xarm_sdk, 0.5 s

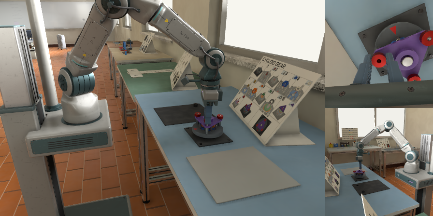R 515 -241 93, 0 1 -100, 32 95 1, 24. Base. Camera 150 -957 441, 24 90 -36, 96 -26 -1
arm.set_servo_cartesian([515.1, -240.8, 93.4, 179.6, 0.1, 161.3])
arm.set_gripper_position(183)
base.move(0.0, 0.0, 0.0)

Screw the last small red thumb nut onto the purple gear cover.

arm.set_servo_cartesian([515.0, -241.6, 85.1, 179.7, -0.3, 120.5])
arm.set_gripper_position(0)
